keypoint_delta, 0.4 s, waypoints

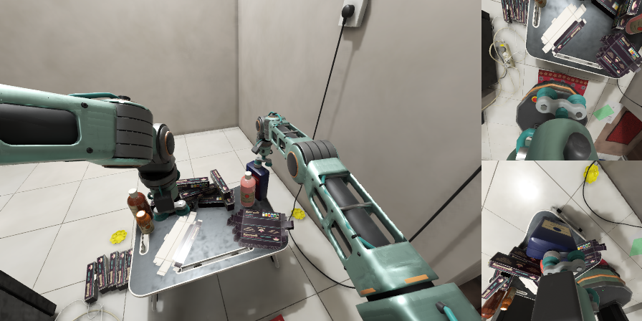R 100 526 681, 0 100 1, 96 0 -28, 0. L -160 370 290, 0 100 0, 95 0 30, 40. Camera 988, 0 60 80, 100 0 0

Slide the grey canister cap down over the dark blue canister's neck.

R487506489515501506497499483 L500500501500501500500501500
